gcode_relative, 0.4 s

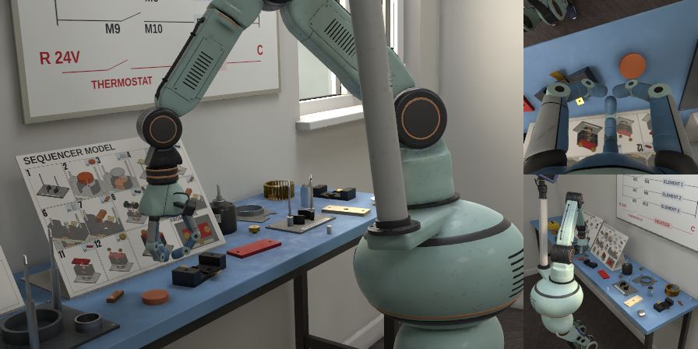R 291 374 68, 0 0 -100, 69 72 0, 9, tips 0 -14 133, 10 6 133, -11 6 133. Base. Camera -560 1165 445, 60 -77 -19, -79 -61 -4

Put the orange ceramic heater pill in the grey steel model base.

G91 G1 X-4.9 Y35.7 Z-15.7 A0.0 B0.0 C-0.7 S73.7
M100 (thumb) 0.0 -20.7 13.5
M100 (index) 19.5 11.1 14.3
M100 (middle) -18.4 11.1 14.1
